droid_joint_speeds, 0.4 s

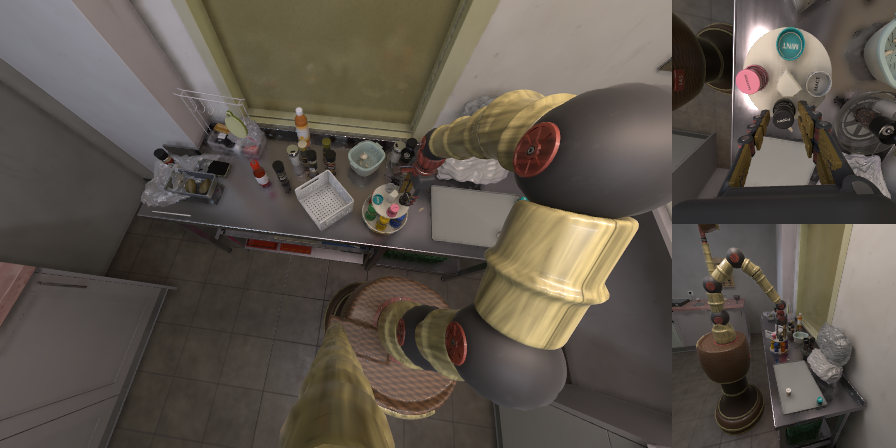R joints -8 2 36 105 -1 37 76, 487 61 184, 0 -1 -100, 93 37 -1, 47. Torso joints 263. Base. Camera 30 208 928, 34 10 -93, 27 -96 0

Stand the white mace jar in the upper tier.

[0.00, -0.04, -0.04, 0.01, 0.00, 0.07, 0.00, 0.65, 0.000, 0.000, 0.000, 0.000]
